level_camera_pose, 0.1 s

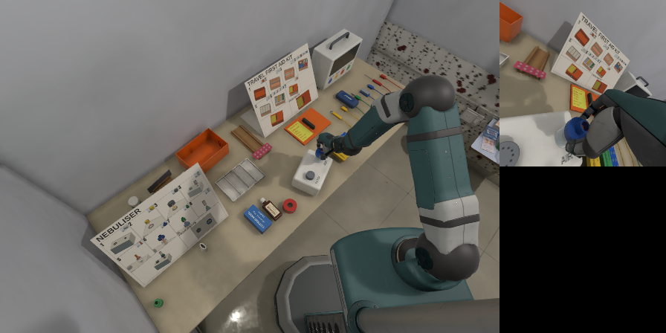R 313 960 625, 0 100 0, -21 0 98, 24, tips 15 17 125, 16 69 125, 6 44 70. Base. Camera 1904, 1 87 50, 100 -1 0
R578740406500600500479500598024t500500500i500500500m500500500 B500500500

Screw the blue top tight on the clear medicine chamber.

R578740406500600500479500598026t503497500i498504500
